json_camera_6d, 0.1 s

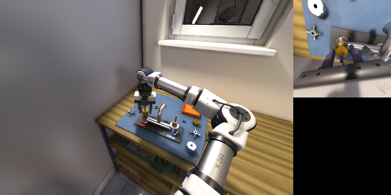R -7 79 635, 0 82 58, 100 5 -7, 47. Base. Camera 527, 0 -82 -58
{"arm": {"position": [-0.007, 0.079, 0.635], "rotation": [0.090, -0.576, 0.813, 0.996, 0.052, -0.074], "gripper": 0.047}, "base": [0.000, 0.000, 0.000]}

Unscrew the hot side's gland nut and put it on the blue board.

{"arm": {"position": [-0.007, 0.079, 0.635], "rotation": [0.525, -0.492, 0.694, 0.851, 0.302, -0.429], "gripper": 0.047}, "base": [0.000, 0.000, 0.000]}
